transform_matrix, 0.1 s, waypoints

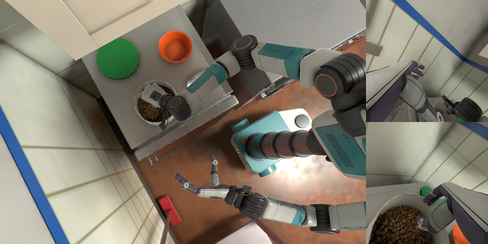R 494 -500 120, 11 -22 -97, 44 -86 25, 39, tips 15 21 122, 24 74 123, 7 74 123, -8 31 78, -18 32 70. L 470 -168 317, 0 -96 -26, -99 3 -13, 93, tips 20 20 118, 24 -117 111, 5 -107 122, -13 -105 120, -28 -102 98. Camera 478 -232 1207, -6 -10 -99, -87 50 0
right matrix: 0.889 0.444 0.114 0.494 0.458 -0.860 -0.224 -0.500 -0.001 0.252 -0.968 0.120; gripper: 0.039; thumb: 0.015 0.021 0.122; index: 0.024 0.074 0.123; middle: 0.007 0.074 0.123; ring: -0.008 0.031 0.078; little: -0.018 0.032 0.070
left matrix: -0.130 -0.991 0.001 0.470 -0.261 0.034 -0.965 -0.168 0.957 -0.126 -0.263 0.317; gripper: 0.093; thumb: 0.020 0.020 0.118; index: 0.024 -0.117 0.111; middle: 0.005 -0.107 0.122; ring: -0.013 -0.105 0.120; little: -0.028 -0.102 0.098

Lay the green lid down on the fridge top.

right matrix: 0.885 0.451 0.116 0.497 0.466 -0.856 -0.223 -0.503 -0.001 0.252 -0.968 0.093; thumb: 0.015 0.019 0.122; ring: -0.009 0.031 0.077; little: -0.017 0.031 0.070
left matrix: -0.126 -0.992 -0.011 0.471 -0.262 0.044 -0.964 -0.168 0.957 -0.119 -0.265 0.317; index: 0.024 -0.118 0.111; middle: 0.005 -0.107 0.121; ring: -0.012 -0.105 0.120
